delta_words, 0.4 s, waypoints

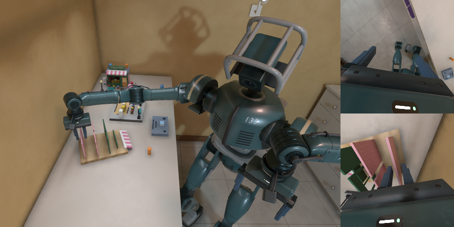R -379 739 749, 0 100 0, -92 1 -38, 25. L 275 514 315, 0 100 0, -73 0 69, 110. Base. Camera 1624, 5 60 80, 100 -7 0

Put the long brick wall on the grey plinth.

R up 1 close 25 B500500500
